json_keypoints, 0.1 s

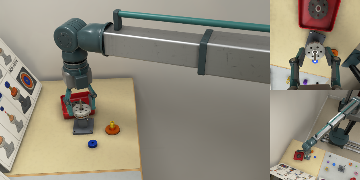R 855 -359 73, 0 0 -100, -92 -38 0, 54. Camera 733 430 634, -4 -84 -54, -100 5 -1
{"arm": {"points": [855.5, -358.4, 193.0, 889.3, -344.6, 72.9, 821.2, -372.9, 73.2]}}

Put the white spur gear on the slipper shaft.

{"arm": {"points": [855.4, -358.3, 184.9, 884.9, -346.4, 64.8, 825.6, -371.1, 64.9]}}
